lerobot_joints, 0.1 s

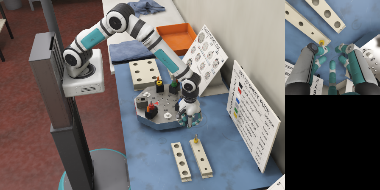R joints 33 43 91 1 46 -113, 555 -313 146, 0 2 -100, 18 98 2, 34, tips 0 -25 146, 24 -8 146, 15 20 147, -14 20 146, -24 -8 146. Torso joints 818. Base. Camera 245 -1310 1192, 7 77 -64, 99 -15 -6
{"j1.pos": 32.7, "j2.pos": 43.5, "j3.pos": 91.1, "j4.pos": 1.0, "j5.pos": 45.9, "j6.pos": -113.1, "grip.pos": 22, "thumb_x.pos": 0.0, "thumb_y.pos": -25.4, "thumb_z.pos": 146.4, "index_x.pos": 23.6, "index_y.pos": -8.0, "index_z.pos": 146.5, "middle_x.pos": 15.0, "middle_y.pos": 20.3, "middle_z.pos": 146.6, "ring_x.pos": -14.4, "ring_y.pos": 19.9, "ring_z.pos": 146.4, "little_x.pos": -24.2, "little_y.pos": -8.1, "little_z.pos": 146.4, "t1.pos": 818.4, "forward.pos": 0.0, "left.pos": 0.0, "turn_left.pos": 0.0}

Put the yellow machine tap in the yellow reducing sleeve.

{"j1.pos": 33.1, "j2.pos": 50.9, "j3.pos": 82.3, "j4.pos": -0.2, "j5.pos": 46.8, "j6.pos": -112.7, "grip.pos": 21, "thumb_x.pos": 0.0, "thumb_y.pos": -25.4, "thumb_z.pos": 146.5, "index_x.pos": 24.1, "index_y.pos": -8.3, "index_z.pos": 146.4, "middle_x.pos": 14.9, "middle_y.pos": 20.5, "middle_z.pos": 146.6, "ring_x.pos": -14.2, "ring_y.pos": 19.9, "ring_z.pos": 146.5, "little_x.pos": -24.4, "little_y.pos": -8.2, "little_z.pos": 146.1, "t1.pos": 818.4, "forward.pos": -0.1, "left.pos": -0.1, "turn_left.pos": 0.0}
